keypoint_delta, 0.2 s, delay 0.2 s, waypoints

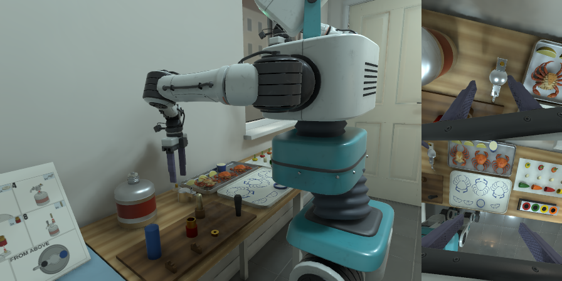R 313 -41 1110, 0 100 0, 66 0 75, 128. L -150 326 939, 0 100 0, 35 0 94, 72. Base. Camera 441, -1 20 98, 100 6 0

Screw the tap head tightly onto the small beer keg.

R500500500 L515517513502499501497500502 B500500500
